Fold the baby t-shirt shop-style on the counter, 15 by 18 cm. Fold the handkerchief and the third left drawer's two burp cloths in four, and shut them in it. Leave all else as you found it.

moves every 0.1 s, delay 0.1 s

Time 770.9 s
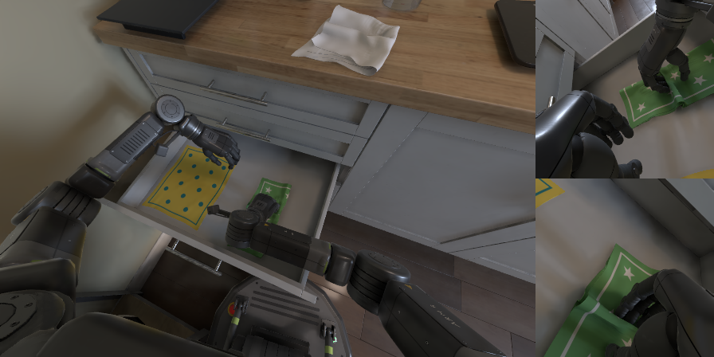C562 R480666305500600500540500592027t515522624i521564625m504564625r488564621l472565609e544615251 L453635337500600499403500524026t515474624i521433626m504433625r487432622l473430609e389587282 E514546

Rt500505500i500495500m500495500r500495500l501495500
R501502499t500505500i500494500m500495500r500495500l501495500
Rt500507500i500494500m500495500r500495500l500495500
Ri500494500m500495500r500495500l500495500
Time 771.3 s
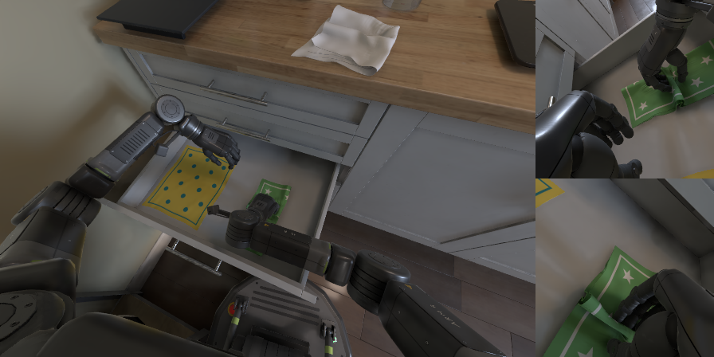C562 R480666305500600501540500592016t515527625i521557626m504558625r488557622l473559609e544615251 L453635337500600499403500524026t515474624i521433626m504433625r487432622l473430609e389587282 E514546

Rt500507500i500494500m500495500r500495500l500495500
R501502498t500508500i500493500m500494500r500495500l500495500
Rt500508499i500493498m500494499r500495500l500495500
Rt500503499i500493498m500493499r500495500l500495500
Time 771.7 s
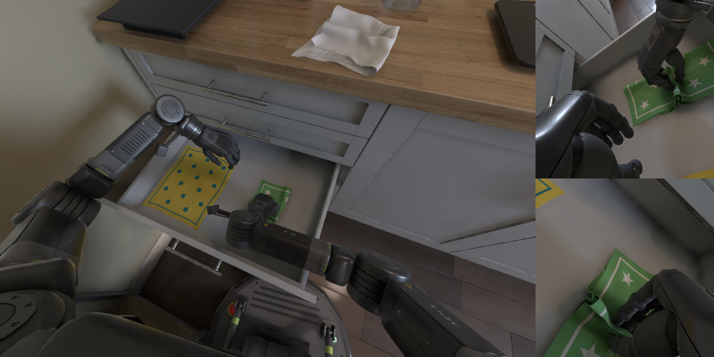C562 R480666305500600501540500592006t515532626i521551626m504553626r488551622l472553609e544615251 L453635337500600499403500524026t515474624i521433626m504433625r487432622l473430609e389587282 E514546

R501502499m500493499r500496500
Rt501513496i499495498m500497498
Rt502522494i498492497m501497498
Rt503528491i498488495m501496497
